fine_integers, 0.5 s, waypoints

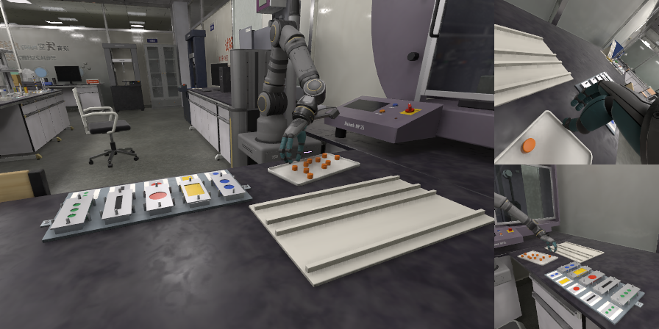R 453 -128 874, 15 -6 -99, 32 -94 10, 26, tips 13 20 104, 18 58 105, 4 59 106. Base. Camera 1048 -503 1112, -87 34 -35, 37 93 -1
45309,-12804,87365,30141,5010,2101,2587,1292,2047,10433,1767,5846,10548,355,5941,10554,0,0,0

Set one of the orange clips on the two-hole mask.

45428,-6708,84849,30280,5377,233,2712,1301,1924,10446,1764,5907,10557,356,5948,10563,2,-14,0
